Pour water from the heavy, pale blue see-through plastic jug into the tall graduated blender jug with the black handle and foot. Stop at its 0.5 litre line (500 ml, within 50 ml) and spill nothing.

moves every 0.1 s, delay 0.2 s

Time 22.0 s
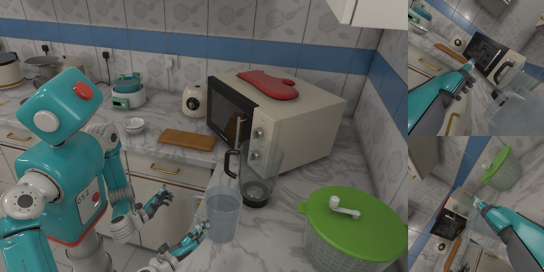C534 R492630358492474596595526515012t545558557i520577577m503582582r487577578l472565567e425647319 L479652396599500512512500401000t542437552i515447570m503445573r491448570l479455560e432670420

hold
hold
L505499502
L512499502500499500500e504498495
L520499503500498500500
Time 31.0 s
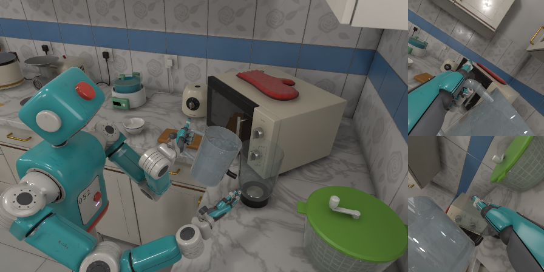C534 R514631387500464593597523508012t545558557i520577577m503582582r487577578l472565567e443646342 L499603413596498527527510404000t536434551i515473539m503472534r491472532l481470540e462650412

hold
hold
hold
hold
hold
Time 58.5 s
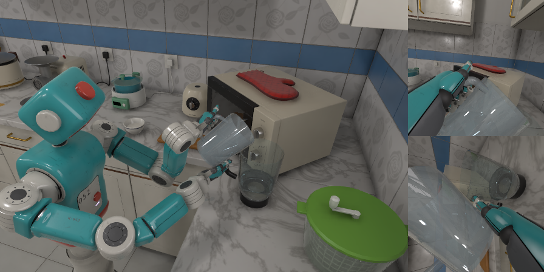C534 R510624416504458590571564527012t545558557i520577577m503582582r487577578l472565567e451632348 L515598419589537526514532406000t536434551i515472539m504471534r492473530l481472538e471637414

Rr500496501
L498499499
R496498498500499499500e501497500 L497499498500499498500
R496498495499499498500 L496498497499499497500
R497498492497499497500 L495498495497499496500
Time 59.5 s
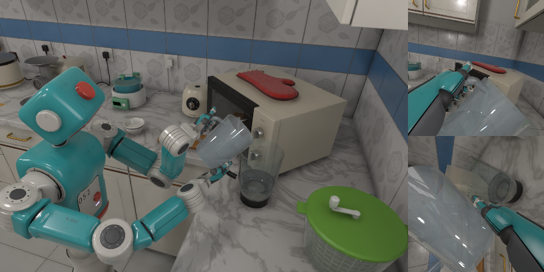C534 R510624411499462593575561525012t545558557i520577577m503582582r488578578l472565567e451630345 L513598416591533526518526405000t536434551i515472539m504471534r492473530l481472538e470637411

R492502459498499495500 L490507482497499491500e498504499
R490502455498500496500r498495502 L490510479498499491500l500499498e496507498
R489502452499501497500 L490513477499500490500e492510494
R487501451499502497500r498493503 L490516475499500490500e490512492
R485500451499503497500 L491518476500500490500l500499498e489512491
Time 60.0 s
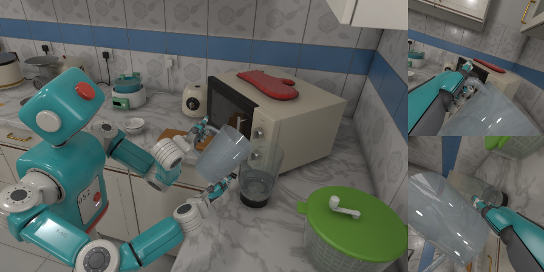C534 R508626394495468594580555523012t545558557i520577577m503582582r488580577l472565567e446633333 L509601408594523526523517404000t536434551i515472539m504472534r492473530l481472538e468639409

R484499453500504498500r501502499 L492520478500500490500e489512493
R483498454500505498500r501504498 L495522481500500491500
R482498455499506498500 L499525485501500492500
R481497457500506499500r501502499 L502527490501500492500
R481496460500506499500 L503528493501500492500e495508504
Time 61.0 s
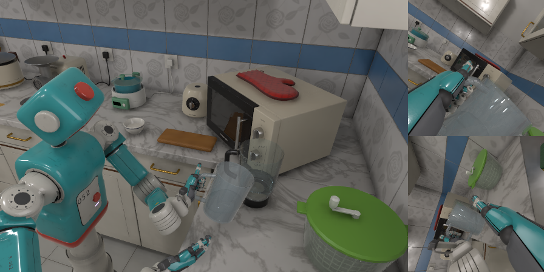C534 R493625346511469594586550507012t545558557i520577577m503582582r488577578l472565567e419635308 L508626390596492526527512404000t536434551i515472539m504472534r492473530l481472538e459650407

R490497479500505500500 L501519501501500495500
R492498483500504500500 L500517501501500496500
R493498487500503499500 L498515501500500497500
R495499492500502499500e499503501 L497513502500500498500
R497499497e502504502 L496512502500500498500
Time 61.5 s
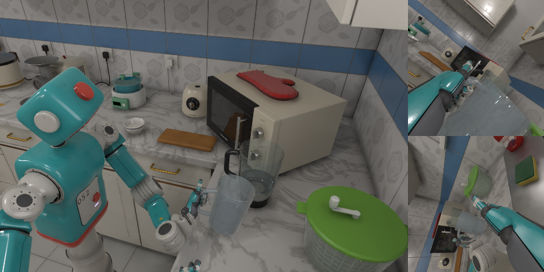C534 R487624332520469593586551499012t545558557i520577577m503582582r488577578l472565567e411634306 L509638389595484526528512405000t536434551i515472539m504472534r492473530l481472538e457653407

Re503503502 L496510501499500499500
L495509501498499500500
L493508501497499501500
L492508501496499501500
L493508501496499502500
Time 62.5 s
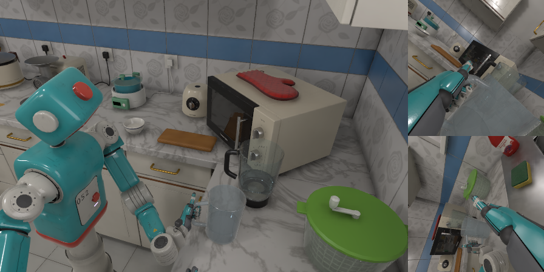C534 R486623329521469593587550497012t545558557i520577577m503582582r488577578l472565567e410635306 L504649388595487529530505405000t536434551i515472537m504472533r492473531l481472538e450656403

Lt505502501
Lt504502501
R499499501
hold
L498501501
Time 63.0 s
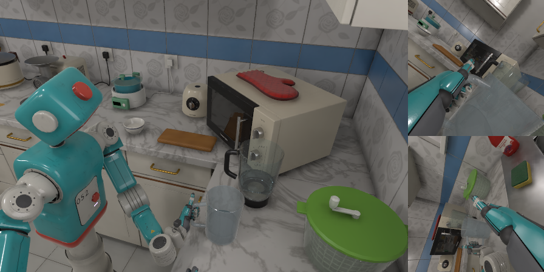C534 R486623329521469593587550497012t545558557i520577577m503582582r488577578l472565567e411635306 L503650388595488529530504405000t541436552i515472536m504472533r492472532l481473538e447657402

L496502500499501502500
L495503499499502503500e501500500
L496504498499502504500e502499500
L497504499i500499500m500499500r500500499l500499500e502499499
Li499499513m500501514r501502512l500497510e501499498
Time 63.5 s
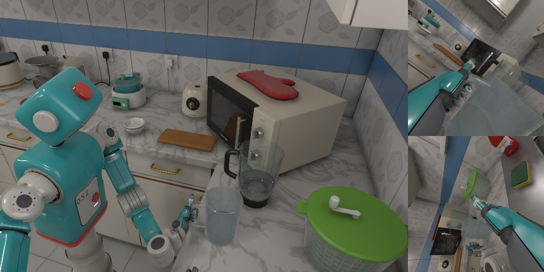C534 R486623329521469593587550497012t545558557i520577577m503582582r488577578l472565567e411635306 L502651387595490528528503404000t542437552i515472536m504472533r492472532l481473538e447658402

Li499488528m500491531r501494528l498488519
Li500475531m499473538r500478535l497485518
Li501474521m500470527r499475526l497484512
Li501485507m500482510r499482512l499491505
Li501494501m500491502r499490503l500495502
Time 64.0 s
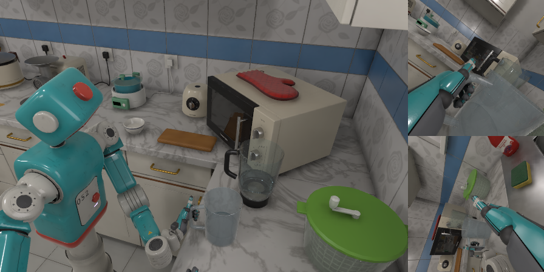C534 R487623329521469593587550497012t545558557i520577577m503582582r488577578l472565567e411635306 L502652386596492527527504404000t543437552i514464562m503466562r492469558l480464555e447658402

Li500498500
L497499503
L496499504500501500500
L493500505500502500500e500503507
L490500506500503500500e499505510
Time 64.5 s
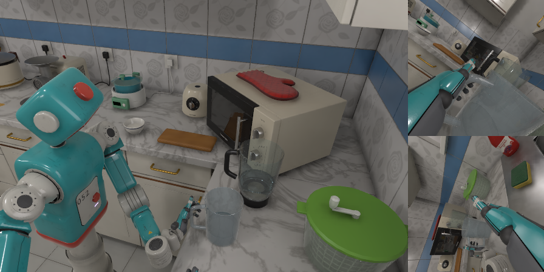C534 R487623329521469593587550497012t545558557i520577577m503582582r488577578l472565567e410635306 L502652386596493527527504404000t542437552i515447569m503445573r491448570l479455560e447658403

L487500505500504500500
L484501501500504500500
L479500498500505500500
L474497497500506500500
L472494501499508500500
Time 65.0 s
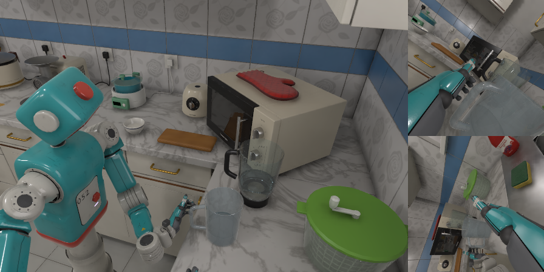C534 R486623329521469593587550497012t545558557i520577577m503582582r488577578l472565567e410635306 L496653387597493522522504402000t542437552i515447569m503444573r491448570l479454560e445662407

L472489506499510500500
L474482513500512500500
L477476521500513500500e485511525
L482475524500512499500e481510522
L486479521500509499500e484507516
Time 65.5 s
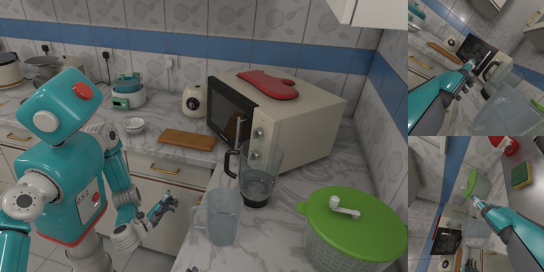C534 R486623329521469593587550497012t545558557i520577577m503582582r488577578l472565567e410635306 L483648388600493505505503400000t542437552i515447569m503444573r491448570l479454560e438667415

L491486514500505499500
hold
hold
L499500501
hold
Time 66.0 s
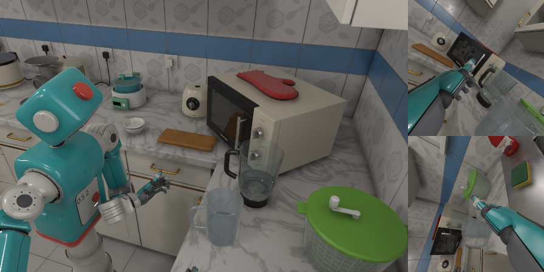C534 R486623329521469593587550497012t545558557i520577577m503582582r488577578l472565567e411635306 L477639396599493491491504400000t542437552i515447569m503444573r491448570l479454560e431670423

hold
hold
hold
hold
hold
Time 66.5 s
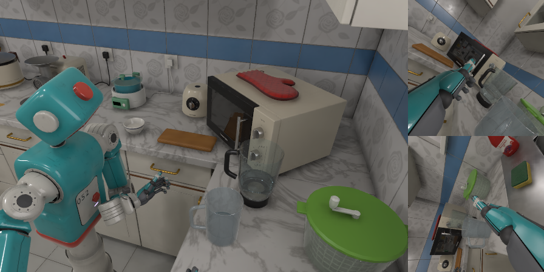C534 R486623329521469593587550497012t545558557i520577577m503582582r488577578l472565567e410635306 L476639396599493491492504400000t542437552i515447569m503444573r491448570l479454560e431670423

hold
hold
hold
hold
hold
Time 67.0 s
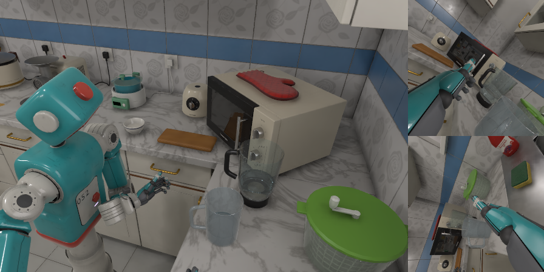C534 R486623329521469593587550497012t545558557i520577577m503582582r488577578l472565567e410635306 L476639396599493491492504400000t542437552i515447569m503444573r491448570l479454560e431670423

hold
hold
hold
hold
hold
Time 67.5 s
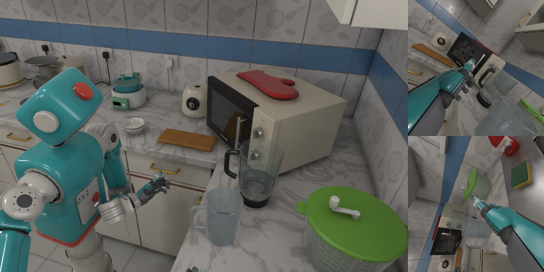C534 R486623329521469593587550497012t545558557i520577577m503582582r488577578l472565567e410635306 L476639396599493491492504400000t542437552i515447569m503444573r491448570l479454560e431670423

done
